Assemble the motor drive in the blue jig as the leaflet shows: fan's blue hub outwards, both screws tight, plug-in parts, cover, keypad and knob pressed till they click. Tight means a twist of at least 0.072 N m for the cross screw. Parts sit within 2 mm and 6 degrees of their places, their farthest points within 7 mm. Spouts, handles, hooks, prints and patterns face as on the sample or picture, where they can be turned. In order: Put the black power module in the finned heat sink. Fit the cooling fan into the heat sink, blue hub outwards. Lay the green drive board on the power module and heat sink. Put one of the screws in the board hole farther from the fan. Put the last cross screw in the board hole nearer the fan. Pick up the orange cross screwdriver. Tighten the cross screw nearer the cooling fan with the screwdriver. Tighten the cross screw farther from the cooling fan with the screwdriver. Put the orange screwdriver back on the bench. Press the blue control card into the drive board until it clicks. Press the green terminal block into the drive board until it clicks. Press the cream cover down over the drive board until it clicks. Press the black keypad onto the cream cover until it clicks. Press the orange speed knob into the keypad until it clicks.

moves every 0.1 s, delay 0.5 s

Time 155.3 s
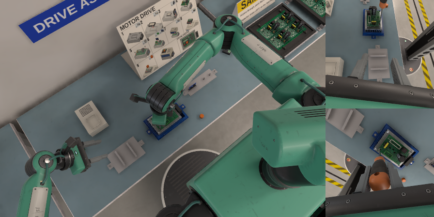C570 R499719319499600500539501592032e561676388 L446714288563569535547501412048e425662178

R502504500500513500500
hold
hold
R502500500500495501500
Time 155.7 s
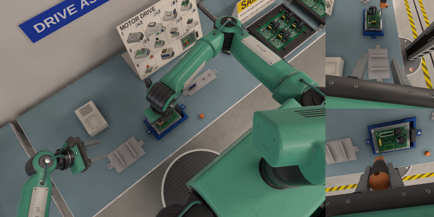C570 R499719319498600500589501546032e561676388 L446714288563569535547501412048e425662178

R501497500500486501500
R501496500501471500500
R501497499501458500500
R501499499501451501500
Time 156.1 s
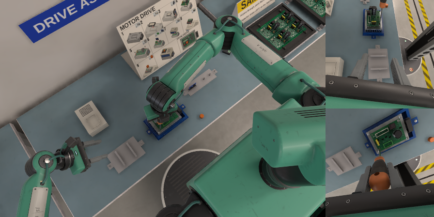C570 R499719319498600500593502537032e561676388 L446714288563569535547501412048e425662178

R501499499501450501500
R501499499501450500500
R501499499500450500500
R501499499500450500500
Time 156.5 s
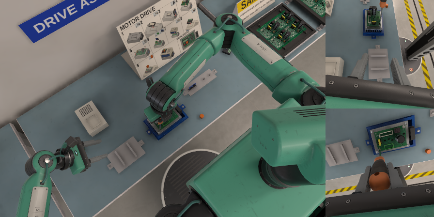C570 R499718319499600500571501570032e561674389 L446714288563569535547501412048e425662178

R501499499501449501500
R501499499501449501500
R502499499501450500500
R502499499500450500500
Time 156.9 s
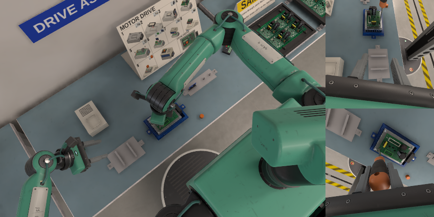C570 R499718319498600500504500600032e560670389 L446714288563569535547501412048e425662178

R502499499500450500500
R502499499501450500500
R502499499501449501500
R502499499501449501500
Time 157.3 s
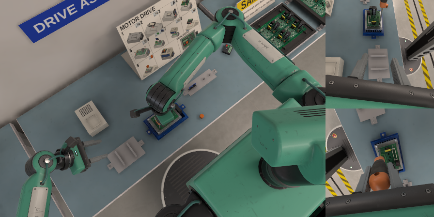C570 R498718319498600500434498575032e560667389 L446714288563569535547501412048e425662178

R503500500501452500500
R503503500500463500500
R502505500500475500500
R501504500500487500500
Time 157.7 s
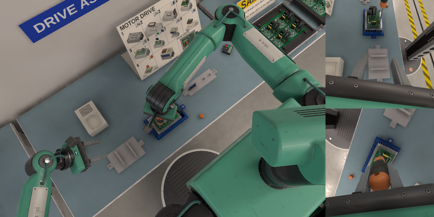C570 R499718318498600500400498509032e560664389 L446714288563569535547501412048e425662178

hold
hold
R501504500500524500500
R501504500499547500500
